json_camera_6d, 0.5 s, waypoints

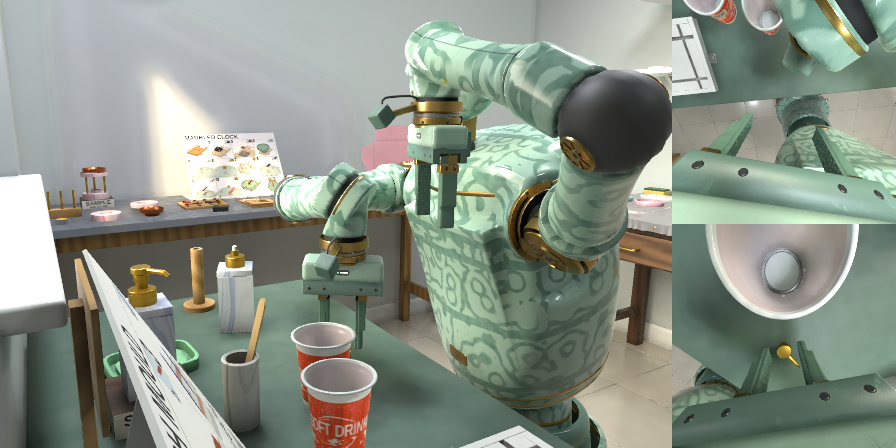R 8 166 802, -2 98 21, -100 -2 3, 37. L 136 -16 773, 1 98 20, -17 -20 97, 84. Base. Camera 1171, 0 -98 -20
{"right": {"position": [0.008, 0.166, 0.802], "rotation": [-0.038, 0.207, -0.978, -0.999, -0.024, 0.034], "gripper": 0.037}, "left": {"position": [0.136, -0.016, 0.773], "rotation": [-0.986, 0.040, -0.163, -0.168, -0.201, 0.965], "gripper": 0.084}, "base": [0.000, 0.000, 0.000]}

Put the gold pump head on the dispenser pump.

{"right": {"position": [0.013, 0.192, 0.819], "rotation": [-0.038, 0.210, -0.977, -0.999, -0.022, 0.034], "gripper": 0.037}, "left": {"position": [0.136, -0.016, 0.773], "rotation": [-0.986, 0.040, -0.164, -0.168, -0.200, 0.965], "gripper": 0.084}, "base": [0.000, 0.000, 0.000]}
